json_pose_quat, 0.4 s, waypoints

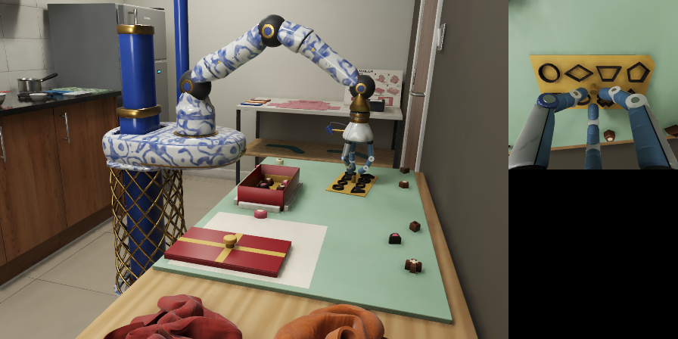R 628 -61 60, 0 0 -100, 64 77 0, 21, tips 0 -18 146, 16 9 146, -16 9 147. Base. Camera 670 -1344 424, -27 92 -29, 96 28 2
{"arm": {"position": [0.628, -0.061, 0.060], "rotation": [0.000, 0.339, 0.941, 0.001], "gripper": 0.021, "thumb": [0.000, -0.018, 0.146], "index": [0.016, 0.009, 0.146], "middle": [-0.016, 0.009, 0.147]}, "base": [0.000, 0.000, 0.000]}

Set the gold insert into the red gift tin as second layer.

{"arm": {"position": [0.628, -0.061, 0.035], "thumb": [0.000, -0.019, 0.146], "index": [0.016, 0.009, 0.147]}}
